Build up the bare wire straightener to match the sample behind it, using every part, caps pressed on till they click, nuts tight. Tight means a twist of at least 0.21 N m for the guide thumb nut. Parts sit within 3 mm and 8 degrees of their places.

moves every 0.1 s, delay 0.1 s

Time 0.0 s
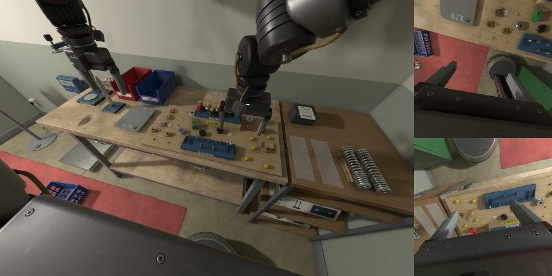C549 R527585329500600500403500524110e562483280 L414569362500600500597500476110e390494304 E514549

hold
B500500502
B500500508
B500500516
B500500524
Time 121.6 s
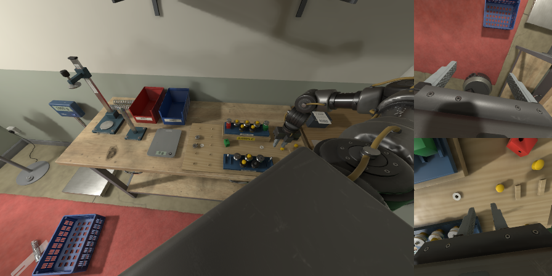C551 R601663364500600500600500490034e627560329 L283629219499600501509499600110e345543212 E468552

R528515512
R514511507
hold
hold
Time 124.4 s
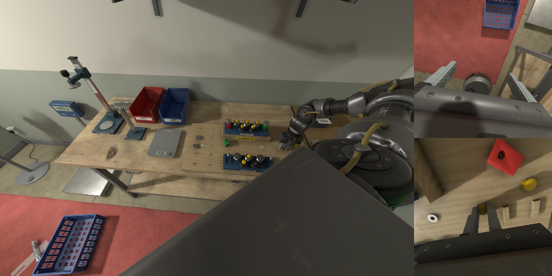C551 R611676368500600501600500490019e625563333 L283629219499600501509499600110e345543211 E468552

R490482498
R474476495
R460479491
R449482489
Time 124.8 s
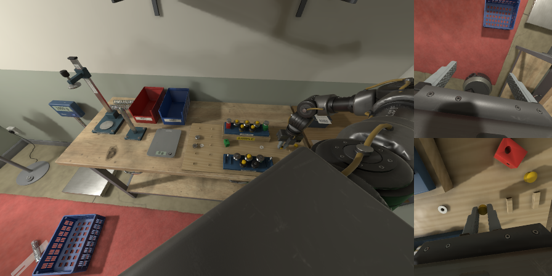C551 R602668366500600501600500490019e626561330 L283629219498600501509499600110e345543212 E468552

R446485488
R445488488
R446489488
R446491488
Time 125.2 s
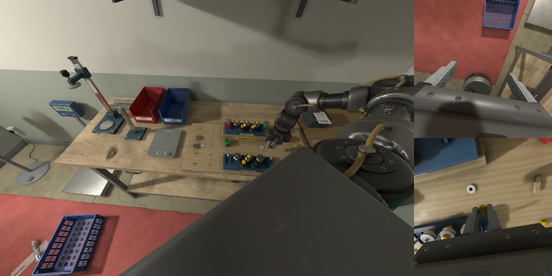C551 R584663361500600501600500490019e624561334 L283629219499600501509499600110e345543211 E468552

R446491488e485498518
R444492487e479498522
R444493488e476498524
R444496487e469501526
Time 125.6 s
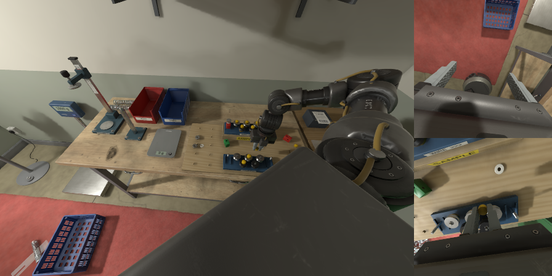C551 R563659356500600501600500490019e614563345 L283629219498600501509499600110e345543211 E468552

R446498488499500500500
R453505489
R463512491
R479513496
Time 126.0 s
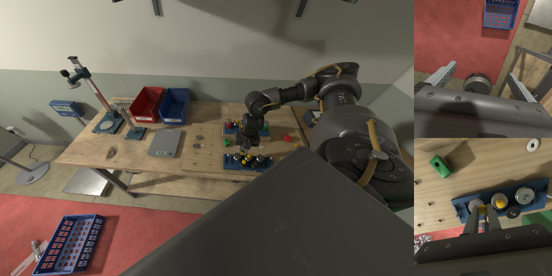C551 R544658350500600500600500490019e597564357 L283629219499600501509499600110e345543211 E468552

R492510500
hold
hold
hold
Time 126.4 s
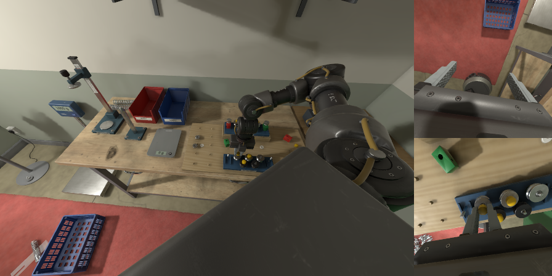C551 R540661350500600500600500490019e591567360 L283629219498600501509499600110e345543211 E468552

hold
hold
hold
R499503501
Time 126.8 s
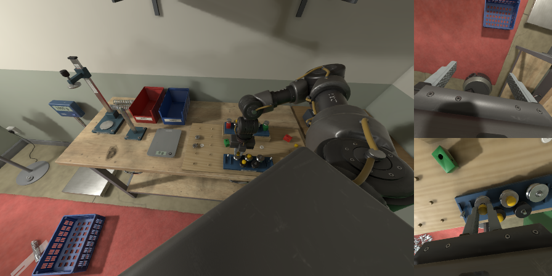C551 R540661350500600500600500490019e592567360 L283629219499600501509499600110e345543211 E468552

hold
R499505502
R499506502
R499508502
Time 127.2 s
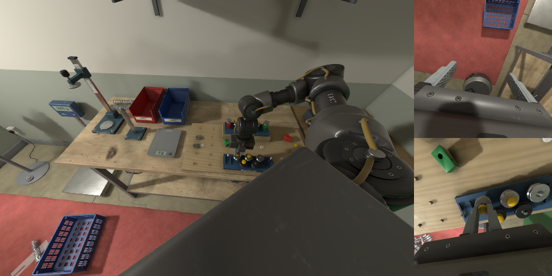C551 R540662350500600500600500490019e591567360 L283629219499600501509499600110e345543211 E468552

R500508502
R500508502
R500511502
R500513502
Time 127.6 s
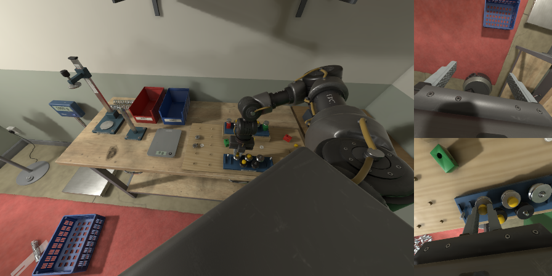C551 R540663350500600501600500490019e590568361 L283629219499600501509499600110e345543212 E468552

R500502503
hold
R500502503
hold
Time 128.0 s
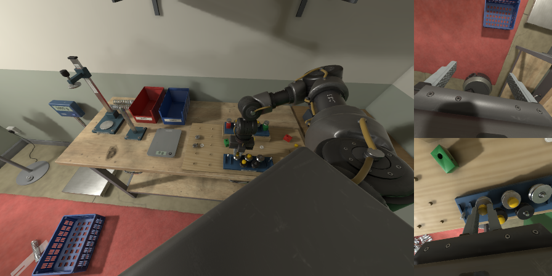C551 R539663349500600500600500490019e591568360 L283629219499600501509499600110e345543211 E468552

hold
L495501500
R500501501
R500498502
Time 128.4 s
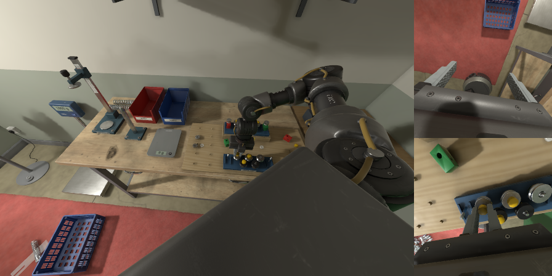C551 R540663350500600500600500490019e591568360 L283629219499600501509499600110e345543212 E468552

R500496502
R500497502
hold
hold
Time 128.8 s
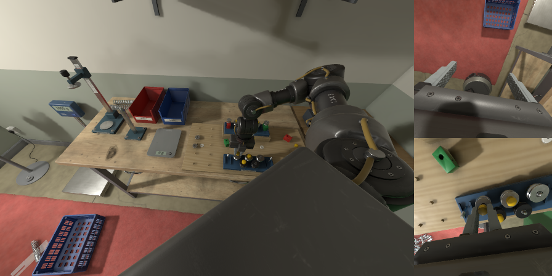C551 R540661350500600500600500490019e591567360 L283629219499600501509499600110e345543211 E468552

hold
hold
hold
R500500501
R500498501
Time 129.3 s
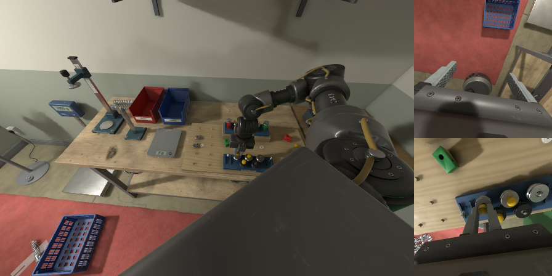C551 R540661350500600500600500490019e591567360 L283629219499600501509499600110e345543211 E468552

R499496501
R499496502
R500496502
R500496502
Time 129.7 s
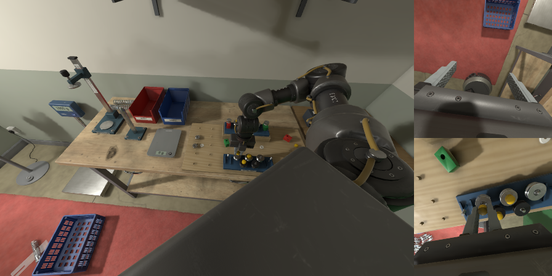C551 R540659350500600500600500490019e591566360 L283629219499600501509499600110e345543211 E468552

R500497502
hold
R500502502
R499506502
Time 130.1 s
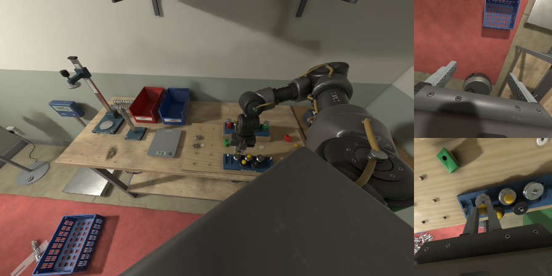C551 R540657350500600500600500490019e592565360 L283629219499600501509499600110e345543211 E468552

R499508501
R500509501
R500508502
R500508502
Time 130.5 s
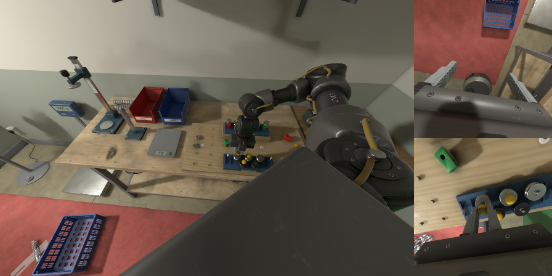C551 R540660350500600500600500490019e592566360 L283629219499600501509499600110e345543211 E468552

R499508502
R500509501
R500508501
R499506502
